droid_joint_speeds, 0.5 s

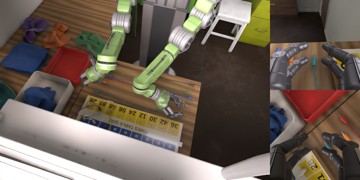R joints -8 -17 79 45 92 142 -17, 491 -269 119, -3 -52 -86, -76 57 -32, 28, tips 18 -22 147, 18 22 146, -18 22 147, -18 -22 146. L joints -25 -8 73 15 76 129 -27, 494 233 74, 7 88 -47, 100 -7 0, 28, tips 18 22 147, 18 -22 147, -18 -22 146, -18 22 146. Torso joints 663. Base. Camera 911 99 942, -46 -13 -88, -30 95 2

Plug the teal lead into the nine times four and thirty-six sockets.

[0.00, -0.05, 0.16, -0.18, 0.09, -0.10, 0.11, 0.78, 0.000, 0.000, 0.000, 0.000, 0.000, 0.000, 0.000, 0.000, 0.000, 0.000, 0.000, 0.000, 0.02, 0.17, -0.33, 0.09, 0.04, 0.01, 0.10, 0.85, 0.000, -0.010, 0.000, 0.000, 0.009, 0.000, 0.000, 0.008, 0.000, 0.000, -0.010, 0.000, -0.003, 0.000, 0.000, 0.000]
